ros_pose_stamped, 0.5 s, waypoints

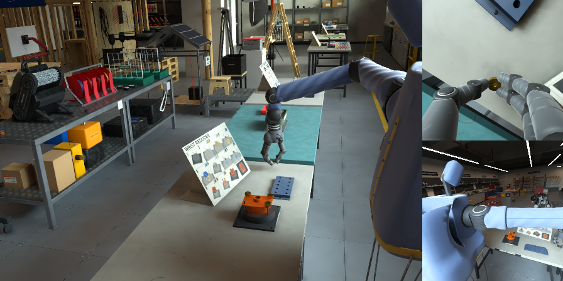R 608 -803 51, 0 0 -100, 82 58 0, 14, tips 0 -19 176, 15 18 177, -15 18 177. Base. Camera 282 1134 871, 31 -89 -33, -95 -31 -5
pose: {position: {x: 0.6084, y: -0.8026, z: 0.0510}, orientation: {x: 0.461, y: 0.888, z: -0.001, w: 0.003}}
gripper: {position: 0.0141}
thumb: {thumb_x: 0.0000, thumb_y: -0.0187, thumb_z: 0.1759}
index: {index_x: 0.0152, index_y: 0.0177, index_z: 0.1774}
middle: {middle_x: -0.0152, middle_y: 0.0181, middle_z: 0.1773}
base: {forward: 0.0000, left: 0.0000, turn_left: 0.000}

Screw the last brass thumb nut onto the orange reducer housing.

pose: {position: {x: 0.6093, y: -0.7770, z: 0.0816}, orientation: {x: 0.357, y: 0.934, z: 0.000, w: 0.001}}
gripper: {position: 0.0001}
thumb: {thumb_x: 0.0000, thumb_y: -0.0120, thumb_z: 0.1733}
index: {index_x: 0.0152, index_y: 0.0112, index_z: 0.1754}
middle: {middle_x: -0.0152, middle_y: 0.0115, middle_z: 0.1752}
